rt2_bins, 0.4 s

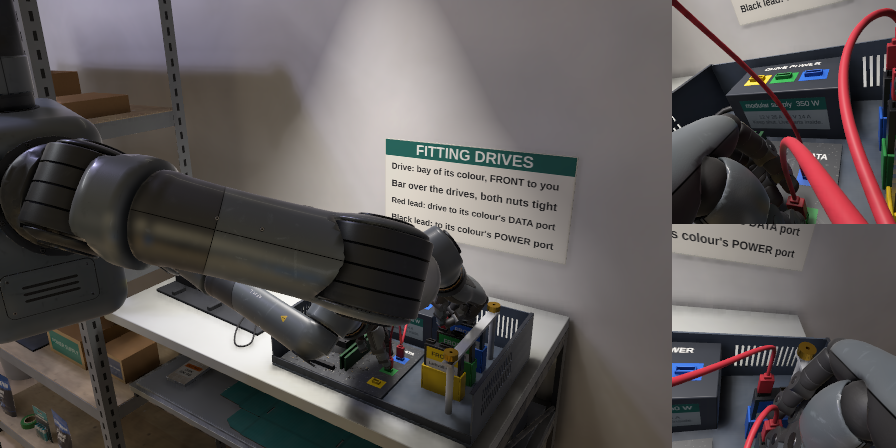R 655 -156 130, 1 38 -93, 99 -14 -4, 0, tips 17 38 123, 25 59 127, 6 45 119, -14 43 56. L 567 -86 46, 33 -16 -93, -56 -83 -5, 14, tips 17 -32 123, 25 -64 125, 6 -61 124, -13 -41 64. Base. Camera 9 -790 636, 51 79 -34, 83 -55 -3

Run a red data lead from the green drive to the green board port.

0 132 112 171 114 127 145 202 129 120 129 129 133 127 128 141 131 128 127 133 117 157 159 138 140 106 202 128 126 128 128 129 128 128 128 128 128 128 129 128 128 128
